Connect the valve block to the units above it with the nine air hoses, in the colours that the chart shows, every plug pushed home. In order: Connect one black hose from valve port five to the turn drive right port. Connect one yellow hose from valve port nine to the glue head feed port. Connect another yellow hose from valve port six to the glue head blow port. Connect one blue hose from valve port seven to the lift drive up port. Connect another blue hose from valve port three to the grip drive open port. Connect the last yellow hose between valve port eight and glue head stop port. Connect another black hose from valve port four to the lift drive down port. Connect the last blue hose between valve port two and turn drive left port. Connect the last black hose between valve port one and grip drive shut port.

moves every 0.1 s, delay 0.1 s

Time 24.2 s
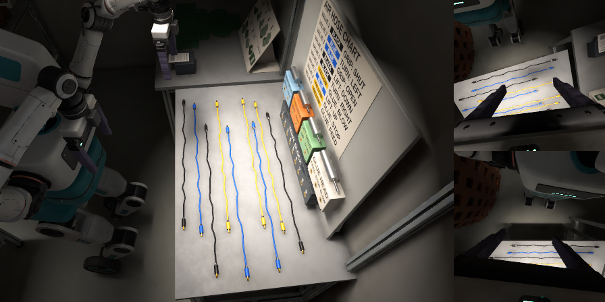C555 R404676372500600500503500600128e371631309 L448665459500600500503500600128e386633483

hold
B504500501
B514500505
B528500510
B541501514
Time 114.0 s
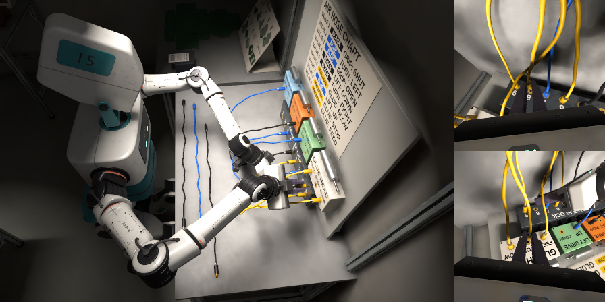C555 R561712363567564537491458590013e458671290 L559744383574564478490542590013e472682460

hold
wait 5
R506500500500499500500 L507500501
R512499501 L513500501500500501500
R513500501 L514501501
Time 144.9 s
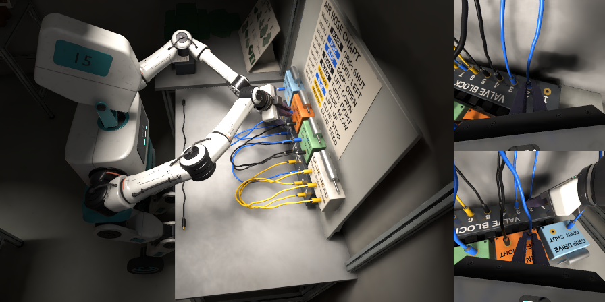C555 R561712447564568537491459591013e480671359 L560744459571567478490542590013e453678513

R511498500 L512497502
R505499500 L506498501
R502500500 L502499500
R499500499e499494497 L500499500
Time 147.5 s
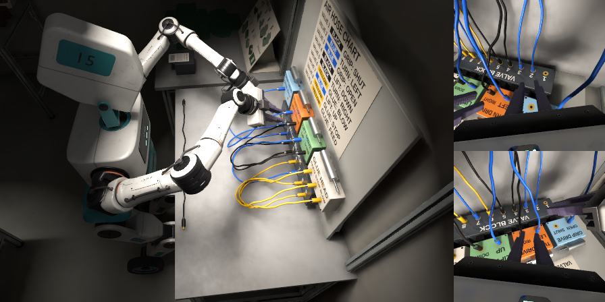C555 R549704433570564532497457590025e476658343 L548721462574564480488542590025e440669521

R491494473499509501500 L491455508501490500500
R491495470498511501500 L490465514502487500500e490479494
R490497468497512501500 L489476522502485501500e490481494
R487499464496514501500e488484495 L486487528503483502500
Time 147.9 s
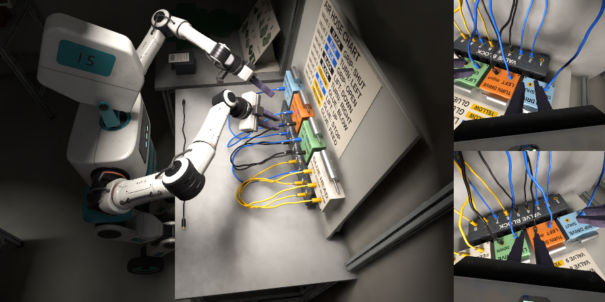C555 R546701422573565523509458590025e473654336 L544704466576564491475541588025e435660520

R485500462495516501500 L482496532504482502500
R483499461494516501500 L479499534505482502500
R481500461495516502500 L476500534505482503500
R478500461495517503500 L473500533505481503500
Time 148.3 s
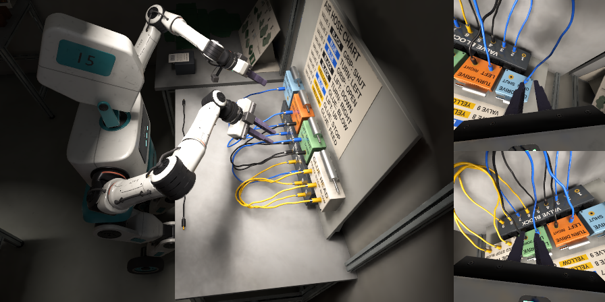C555 R538701404575566499532465588025e467647333 L535701481573566518449535579025e430655520

R475501461495517503500 L470501532504481503500
R472501463495516503500 L467501530504481504500
R470501464495516503497 L464501528504481505500e496499501
R468502464496517504500 L461503525503481505500
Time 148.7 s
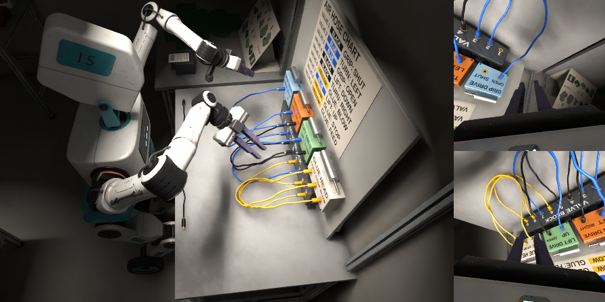C555 R529701389570568479551471581025e463643331 L523701493563568538430528565025e426653520

R465505465496517504500 L458506523503481505500
R463509467496516504500e491491500 L456508521503481505500
R461512469496516504500 L455512518502481505500
R459517471496517505500 L453517516502481505500
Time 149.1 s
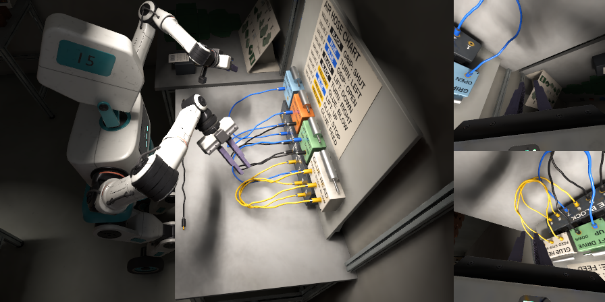C555 R512704371558569457573479565022e459640329 L502703504543569558411520541025e424652521

R458522473497517505500e493494505 L452522513502481506500
R457526475497516505500e490490509 L451527509501482506500
R456528478497516505500e496495509 L451530506501482506500
R456532481498515505500e504501508 L452532504500482505500e505503500
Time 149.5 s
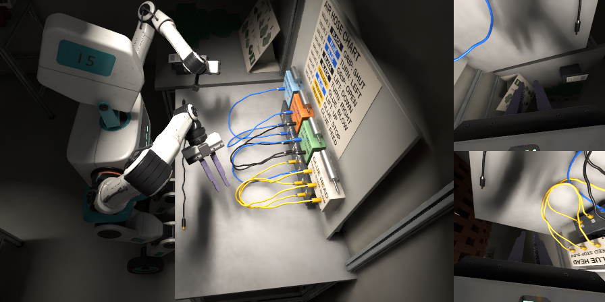C555 R494713360542570442587487547022e455636330 L481713509520570569402513516025e423653522

R457534483499514505500e508505508 L453534501500483505500e507504500
R457535485499514505500e511507510 L454536498500483505500e510507500
R458536487499514505500e513509513 L456537495499484505500e513509499
R461537489499513505500e517513514 L459537494499485505500e514510499
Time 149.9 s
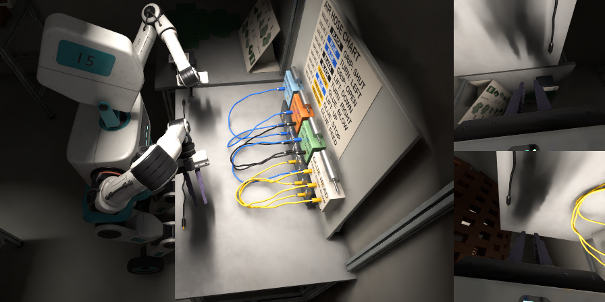C555 R477726353526570434595493530022e458638334 L463726509500570571401507493025e426655522

R464536491500512504500e521519512 L462536493499486504500e515512499
R471533494500510503500 L470534494499489503500e515512499
R479529496500507503500 L479529495498492502500
R488521498 L488521497
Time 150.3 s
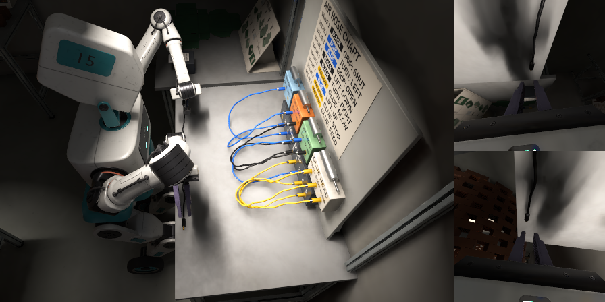C555 R461743348509570429599499511022e466645341 L446744506481570569404501472025e433660521

R495513499501501501500 L495513499499498501500
R499506500 L499506500
hold
hold
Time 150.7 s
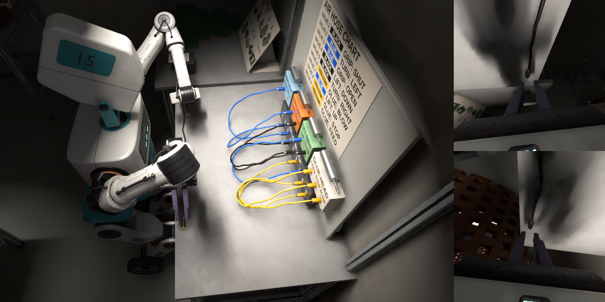C555 R458748348507571429600500509022e469648344 L444748506478571567405500469025e436663521

hold
R500507501 L500507499
R500515502 L500515499
R501517502 L500517500
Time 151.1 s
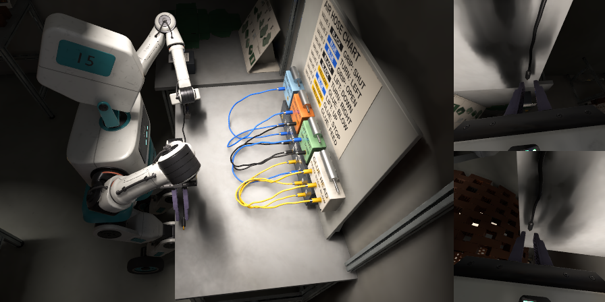C555 R458751348507571430600500509022e470649344 L443751506478571567405500469025e436664521

R501516501 L501515500
R500513500 L500512500
R500509500 L500509500
L500505500
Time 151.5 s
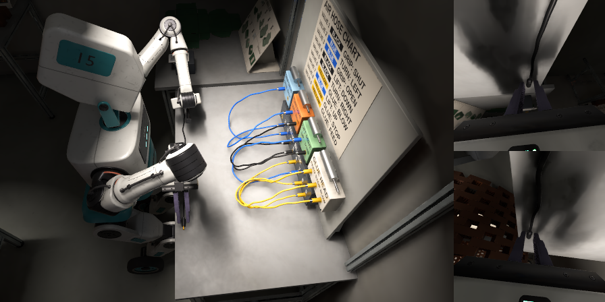C555 R459757348507571429600500509022e473654348 L444757506478571567405500469025e440667520

R500501500
hold
R500501500500500500478 L500500500500500500475
L500501500
hold
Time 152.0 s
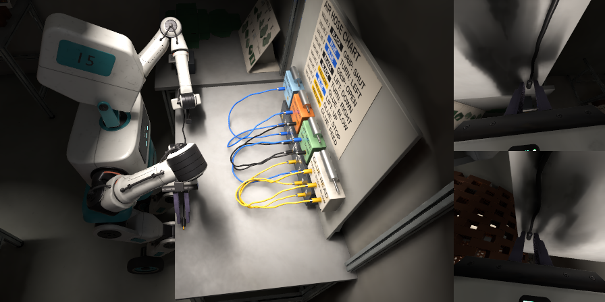C555 R459757348507570429600500509022e473655349 L444757506478571567405500469025e441668520

hold
hold
hold
hold
hold
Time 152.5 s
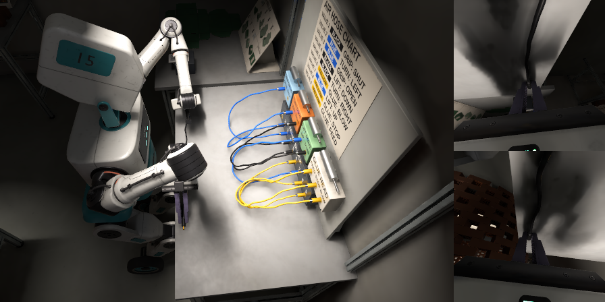C555 R458757349507570429600500509013e473655349 L444757506478571567405500469014e441668520

R500497500 L500497500
R501491501 L501491499
R504482503500499499500 L505482499500502499500
R509475506500498499500 L510475499500503499500e490484499
R517468510500495498500 L518468500501506498500
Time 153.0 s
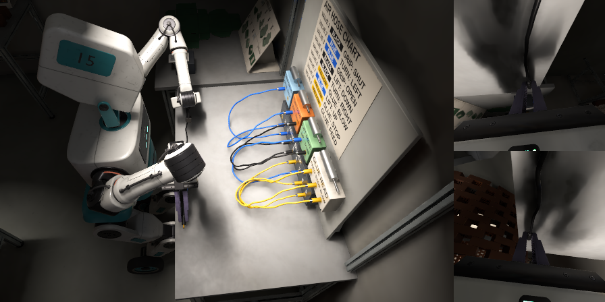C555 R459755349507571430600500510013e472652347 L444755505479571567405500470014e439666521

R525464513500493497500e483479492 L526464501501509497500
R532463515500490495500 L534463503501511496500
R536463517500489495500 L539463504502512495500
R539463518501488495500 L542463503502513494500
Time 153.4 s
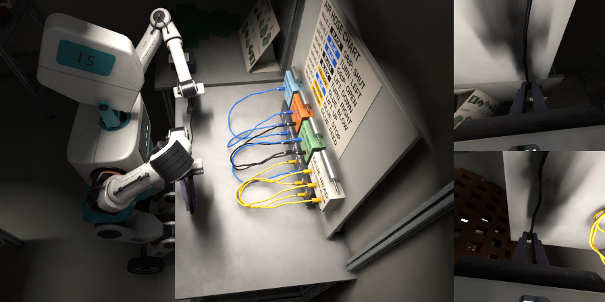C555 R469738355518571432598495520013e465643343 L456738506491571570402505483014e432658521

R540464518502487494500 L543463503501514494500e486488500
R540464518502487493500 L543464503500515493500e485491502
R541465519502487494500 L544465503500516493500e486495504
R542467520502486494500 L546467502500516493500e488498504
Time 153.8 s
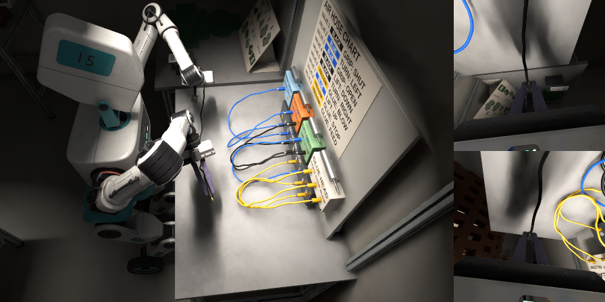C555 R487722363536570439592486538013e460639338 L474722507512571570401514503014e426654521

R542470520503485493500 L547469501499516493500e490500505
R543473521503485493500 L547472500498517493500e491503507
R542476522504485494500 L547476500498518493500e492505508
R541481524505484494500 L546482498498518492500e495511509
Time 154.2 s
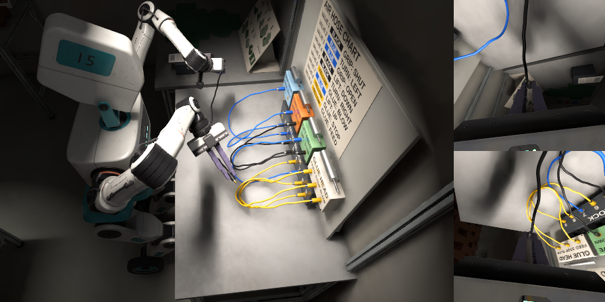C555 R503710371552569449582478553013e458637335 L492710508532570564405522523014e422654523

R539486526505484494500 L544486493497518492500e499518512
R536491529505484494500 L542491489496518493500
R534495533505484495500 L541495485496518494500
R531498536506484495500e508507501 L538498479495519494500
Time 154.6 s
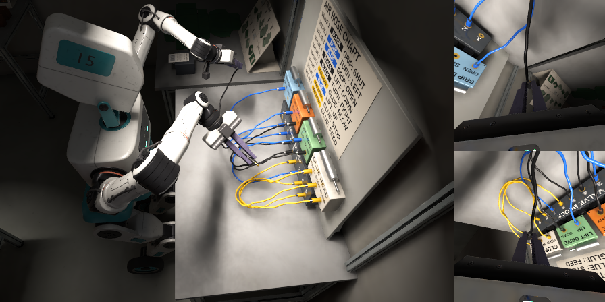C555 R522701384568567470563467570013e460639332 L514701506557567548420534549014e422659526

R528500539507484496500 L535500476495519494500
R525501541507484496500 L531501474494518494500
R523501542507484496500 L529502472494518495500
R519501542507484497500 L525502471493518495500
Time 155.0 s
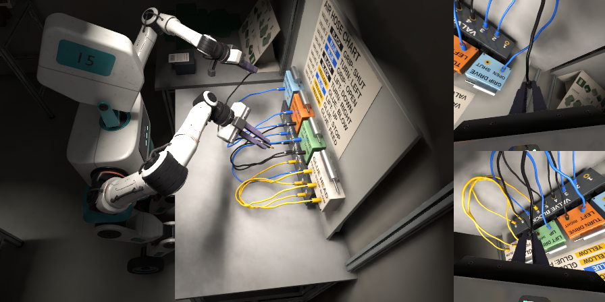C555 R535701400577564493543457579013e464643334 L530700497573564525439544565014e423663528

R516501543507484498500 L521501469493518496500
R514502543508484498500 L518502468493518496500
R511502542508484498500e510512503 L515503469493518497500e504508502
R509502541507485498500 L512509472493518498500e503509502
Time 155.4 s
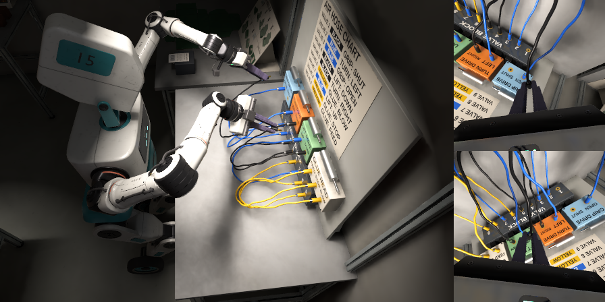C555 R542701419578560518522447582013e469649335 L540701484580560499461554575014e426668529

R507503541506486499500 L509516476494516498500
R506506539504487500500 L508528483496514499500
R505507537502489500500 L507538488497512500500
R505509538502491500500 L505546492499510500500
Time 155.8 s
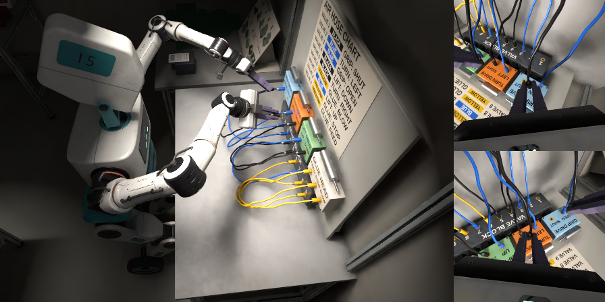C555 R546702436573557538504441581013e474655339 L545708474578557475481560577014e428673530

R505511539501493500500 L504549495500507499500
R505513539500494500500 L504550496500504500500e508515500
R504513539500495500500 L504548497e511511497
R504513534501496500500 L506540497e511510496
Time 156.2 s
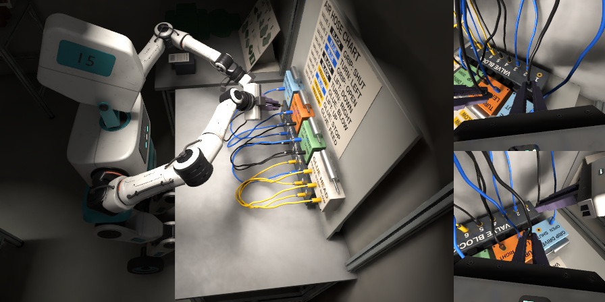C555 R548706453568557547495440580013e477661351 L547729471575556466490561578014e431681531

R505511527501497499500 L506532498e510509496
R504507518 L505521499500500500500
R502504510 L504511499
R501502504 L502504500
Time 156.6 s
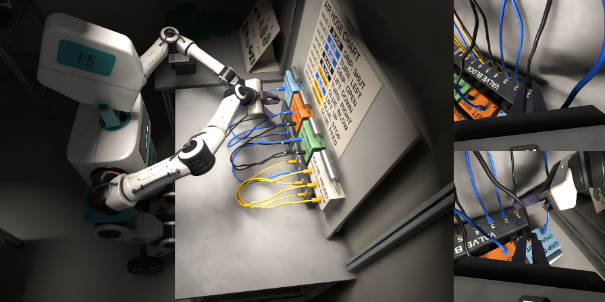C555 R550711465566556550491440579013e478667362 L549743470575556465490561578014e436685529

hold
hold
hold
hold
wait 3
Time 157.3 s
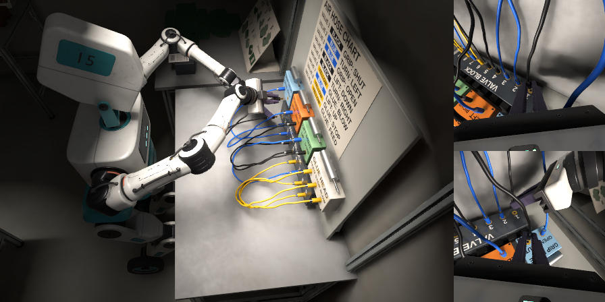C555 R550712466566556550491440579013e478668363 L550744470575556465490561578014e436685529

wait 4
R505500500 L507501500500502500500
R511500500500499500500 L513501501500503500500
R512500501 L514501501
R510500501 L511499500
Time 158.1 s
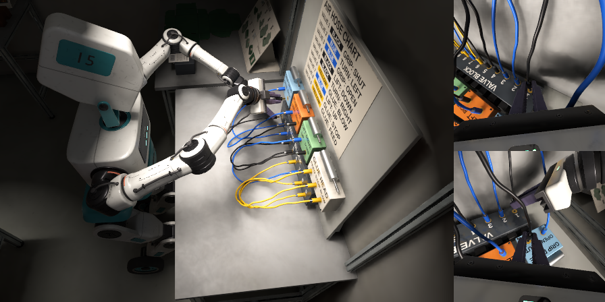C555 R553712466565556550491440579013e478669364 L553745470574556463492561578014e438685528

R508500501 L509499500
R509500501 L509500501
R510499501 L510499501
R512499501 L512498502
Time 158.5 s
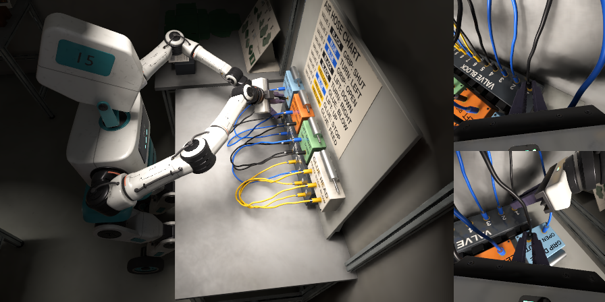C555 R556712467565557550491440579013e478671366 L557744471574557463492561579014e441686526

R515498500 L514498502
R516497500 L516497503
R519496500 L519497504
R520496500 L518496504
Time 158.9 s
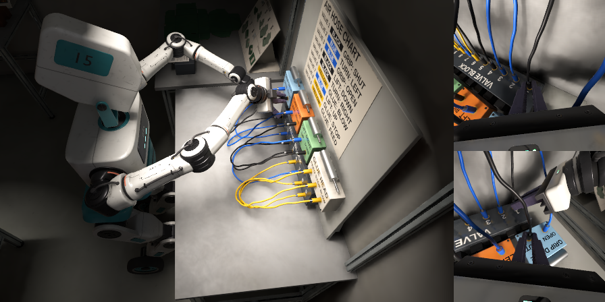C555 R559712467564558550491440580013e478674368 L559744471572558462492561579014e443688525

R518496499 L518496504
R517496499 L517496504
R511498500 L511497503
R505499500 L505499501
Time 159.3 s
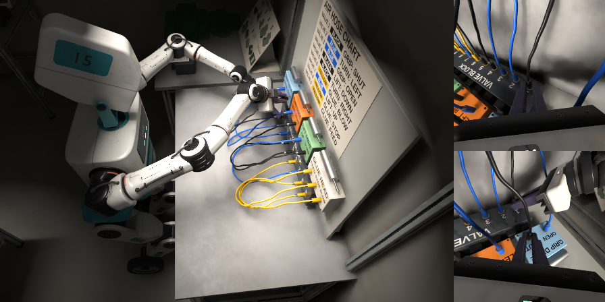C555 R559712467563559550491441580013e478675369 L559744471572559462492561579014e444689524

R501499500 L502499500e499493500
R499500500 L500499499e498492500
R499500500 L500499499
L500499499
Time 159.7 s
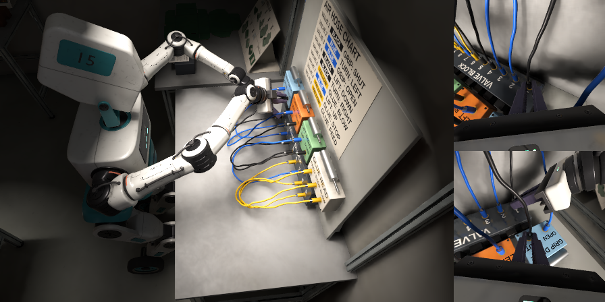C555 R559712467566556550491440579013e479673367 L559744471574557463492561579014e443686525

hold
hold
R501500500500500501512 L502499500500500500511
R503500501 L503499500
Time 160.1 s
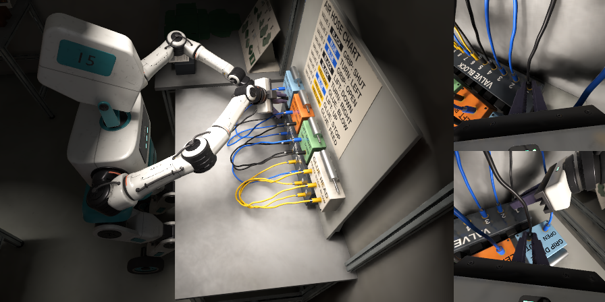C555 R559712467566556550491440579013e479673367 L559744471574557464492561579014e443686525

R503500501500500500500 L504499500
hold
hold
hold
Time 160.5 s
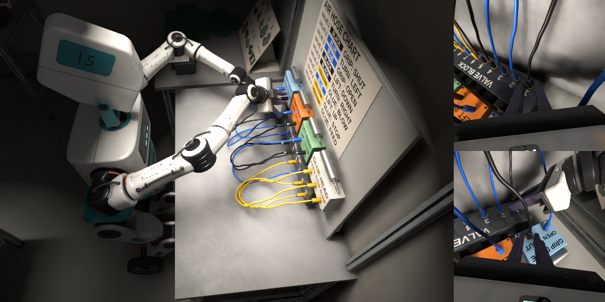C555 R559712467565557550491440579025e478673368 L560744471574556463492561578024e443686524

hold
hold
R497498497 L496499502
R493495494 L492495504
R488491490 L487488505
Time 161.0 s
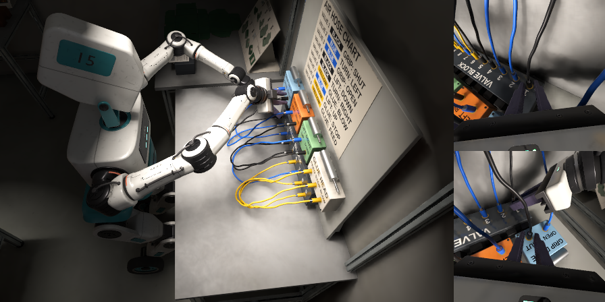C555 R559711466565556550491440579025e478673367 L559744471574557464492561579025e443686525

R484489484500501500500 L482482505
R482488476500502500500e496476472 L479474503
R482489470500503501500 L480466500
R485491465500504501500 L484460498500499500500
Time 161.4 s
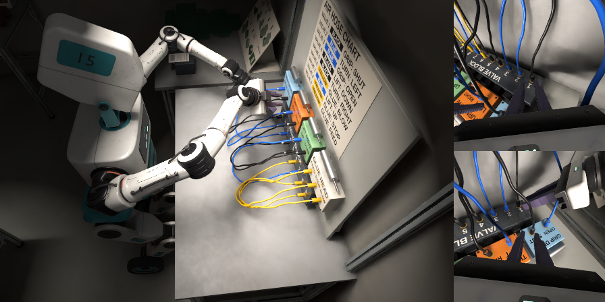C555 R552706458567556549492440579025e478665358 L551734473574556464492561579025e435683529

R488493463500505500500 L487456497500498500500e487483503
R491493464499506500500 L490454498500496501500e490481500
R492493467499507501505 L491454500500494501506e491482499
R491492469500508501500 L490457504500492500500e490483499
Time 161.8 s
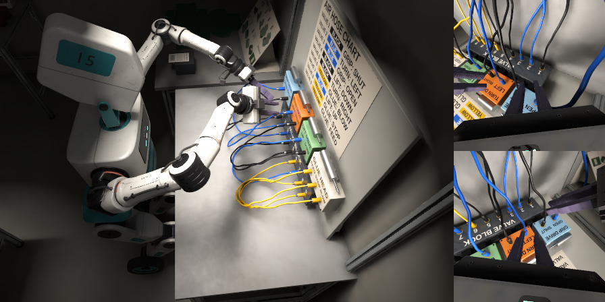C555 R547703444570556545497440580025e475657344 L546717472576556467489561578025e429676531

R489490470500508501518 L486461508500490500518e486484501
R485487471499509500500 L479467512500489500500
R481485472499510500531 L473473516500488500513
R479485475500510500500 L471480518500488499500
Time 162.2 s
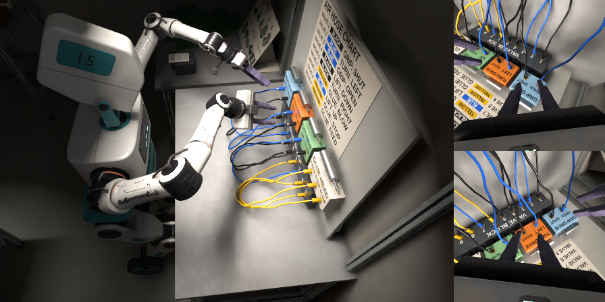C555 R541698429576556534509440579053e471651335 L538699477580556480476561575053e423670531

R481486478500509501504 L473485516500489499505
R486490485499506501500 L481490512500492500500
R492494491499504500500 L488494508500495501500
R497498496
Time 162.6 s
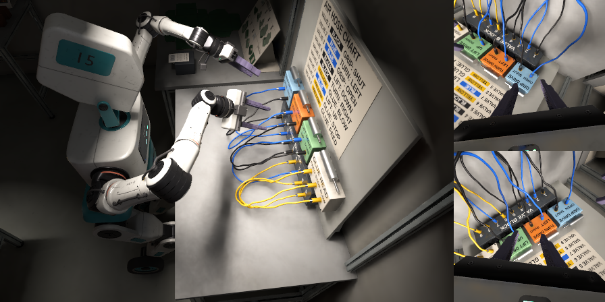C555 R534692421579556525518440578060e466646331 L527692483583555491466562571061e414670534

hold
R500500500 L500500500
hold
L500500500
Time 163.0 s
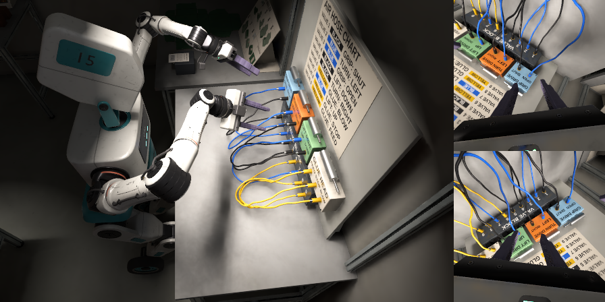C555 R533692420579556524519440578060e465645331 L527692483583556492465562570061e414670535

R500500500
hold
hold
hold
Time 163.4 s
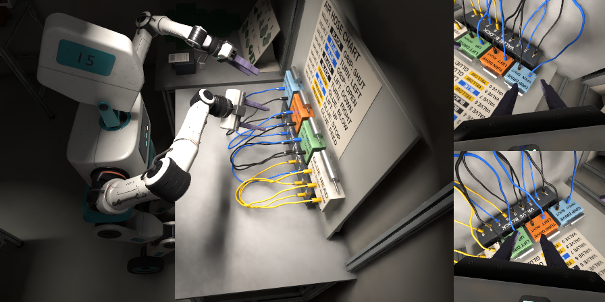C555 R533692420579556524519440578060e465645331 L527692483583556492465562570061e414670535

done
